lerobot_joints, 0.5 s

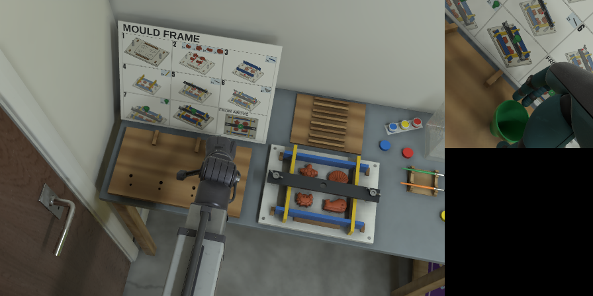R joints 0 79 44 9 -43 -14, 669 30 51, 0 0 -100, 99 16 0, 57, tips 15 11 122, 24 82 123, 6 83 123, -9 32 79, -19 32 70. Torso joints 672. Base. Camera 165 -93 1318, 40 8 -92, 18 -98 -1
{"j1.pos": 0.4, "j2.pos": 78.5, "j3.pos": 43.7, "j4.pos": 8.8, "j5.pos": -42.5, "j6.pos": -14.3, "grip.pos": 61, "thumb_x.pos": 14.7, "thumb_y.pos": 10.5, "thumb_z.pos": 122.3, "index_x.pos": 24.1, "index_y.pos": 82.0, "index_z.pos": 122.8, "middle_x.pos": 6.5, "middle_y.pos": 83.5, "middle_z.pos": 122.8, "ring_x.pos": -9.0, "ring_y.pos": 31.7, "ring_z.pos": 78.5, "little_x.pos": -18.7, "little_y.pos": 31.9, "little_z.pos": 70.4, "t1.pos": 671.6, "forward.pos": 0.0, "left.pos": 0.0, "turn_left.pos": 0.0}

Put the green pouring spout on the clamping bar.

{"j1.pos": 0.4, "j2.pos": 78.1, "j3.pos": 44.3, "j4.pos": 8.8, "j5.pos": -42.0, "j6.pos": -14.4, "grip.pos": 50, "thumb_x.pos": 14.7, "thumb_y.pos": 11.9, "thumb_z.pos": 121.4, "index_x.pos": 23.2, "index_y.pos": 76.8, "index_z.pos": 122.8, "middle_x.pos": 6.4, "middle_y.pos": 73.9, "middle_z.pos": 122.9, "ring_x.pos": -9.0, "ring_y.pos": 31.7, "ring_z.pos": 78.4, "little_x.pos": -18.3, "little_y.pos": 32.0, "little_z.pos": 70.6, "t1.pos": 671.6, "forward.pos": -0.1, "left.pos": 0.0, "turn_left.pos": 0.0}
